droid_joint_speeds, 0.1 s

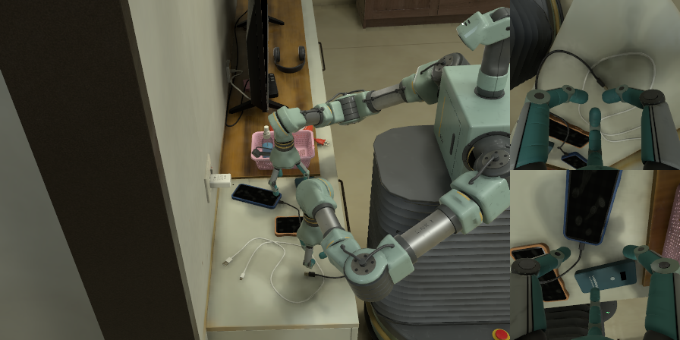R joints 50 28 -46 92 109 -141 -132, 522 -202 64, 0 0 -100, -64 -77 0, 89, tips 0 -49 147, 47 27 146, -48 28 147. L joints 66 31 -80 108 -148 114 104, 448 120 64, 0 0 -100, 39 92 0, 23, tips 0 20 133, 17 -10 132, -17 -10 133. Torso joints 50. Base. Camera 507 1217 1280, 6 -77 -63, -100 -2 -7

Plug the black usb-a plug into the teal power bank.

[-0.11, 0.10, -0.01, 0.29, 0.14, -0.08, -0.45, 0.37, 0.000, 0.000, 0.000, 0.000, 0.000, 0.000, 0.000, 0.000, 0.000, -0.11, -0.01, 0.06, -0.08, -0.07, 0.01, 0.25, 0.83, 0.000, 0.000, 0.000, 0.000, 0.000, 0.000, 0.000, 0.000, 0.000, 0.000, 0.000, 0.000, 0.00]
